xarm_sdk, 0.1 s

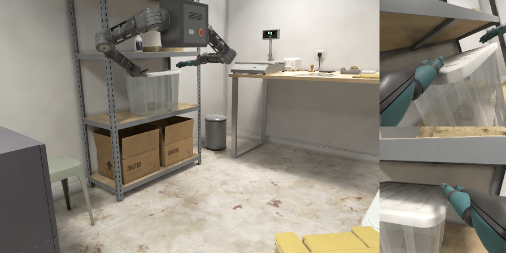R 381 -548 932, 34 52 -78, 94 -16 31, 30, tips 56 104 74, 27 143 97, 4 154 102, -18 145 98. L 456 -129 883, 12 -59 -80, -63 58 -52, 30, tips 56 -104 74, 27 -143 97, 4 -153 101, -18 -146 96. Base. Camera -1101 1616 1101, 53 -81 -24, -84 -55 -2
right.set_servo_cartesian([380.6, -548.5, 931.6, 158.3, -33.1, 92.7])
right.set_gripper_position(264)
right.move_thumb(55.9, 103.6, 74.5)
right.move_index(26.7, 143.4, 96.8)
right.move_middle(4.5, 153.5, 101.6)
right.move_ring(-17.6, 145.0, 97.6)
left.set_servo_cartesian([455.8, -128.9, 883.4, -146.9, -17.5, -143.9])
left.set_gripper_position(263)
left.move_thumb(55.9, -103.6, 73.8)
left.move_index(27.0, -143.4, 96.6)
left.move_middle(4.0, -153.4, 101.4)
left.move_ring(-17.7, -145.6, 96.5)
base.move(0.0, 0.0, 0.0)

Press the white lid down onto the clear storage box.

right.set_servo_cartesian([377.7, -536.4, 933.6, 156.6, -27.4, 94.5])
right.set_gripper_position(266)
right.move_thumb(56.0, 103.5, 74.3)
right.move_index(27.0, 143.6, 96.6)
right.move_ring(-17.7, 144.8, 97.8)
left.set_servo_cartesian([452.0, -127.5, 875.3, -149.0, -18.8, -143.3])
left.set_gripper_position(259)
left.move_thumb(55.9, -103.7, 73.7)
left.move_index(27.1, -143.3, 96.4)
left.move_middle(3.3, -153.8, 100.9)
left.move_ring(-20.7, -127.1, 112.8)
base.move(0.1, 0.0, 0.0)
